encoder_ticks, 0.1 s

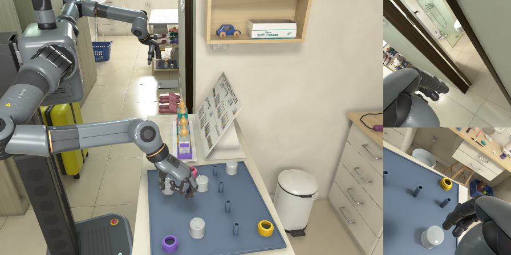R joints -48 62 27 126 46 -60 45, 350 -536 1012, -11 7 -99, 85 -51 -13, 65, tips 17 6 123, 27 87 125, 6 87 124, -13 40 66. L joints 57 102 -61 109 -116 71 -98, 518 424 1119, 0 0 -100, -64 -77 0, 96, tips 17 13 122, 29 -106 123, 6 -107 125, -18 -107 121. Torso joints 785. Camera 168 -1184 1627, 29 81 -51, 94 -34 0
1503,2749,2351,3483,2568,1363,2556,65,17,6,123,27,87,125,6,87,124,-13,40,66,2692,3207,1348,3293,730,2854,935,96,17,13,122,29,-106,123,6,-107,125,-18,-107,121,785

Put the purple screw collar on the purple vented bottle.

1470,2732,2356,3421,2593,1440,2472,64,17,6,123,27,87,125,6,88,124,-13,40,66,2693,3207,1349,3293,731,2857,934,96,17,13,122,29,-106,123,6,-107,125,-18,-107,121,783
